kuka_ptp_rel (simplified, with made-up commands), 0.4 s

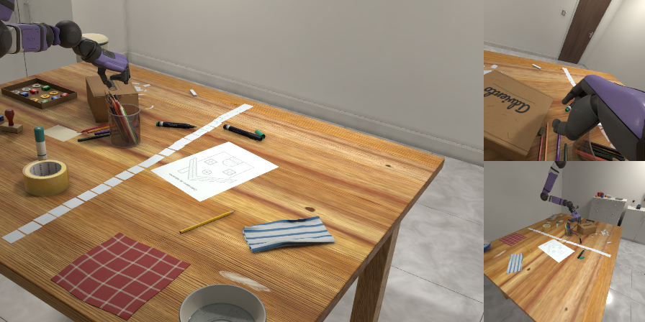R joints -100 -35 120 43 -39 27, 101 270 144, -6 31 -95, 80 58 14, 18, tips 15 22 122, 15 73 123, 6 36 87, -8 31 78, -18 32 71. Torso joints 414. Base. Camera 887 -1168 727, -22 86 -46, 96 28 6

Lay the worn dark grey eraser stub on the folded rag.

PTP_REL {A1 11.99, A2 2.83, A3 -9.67, A4 -16.20, A5 3.24, A6 4.53}
GRIP(17.5)
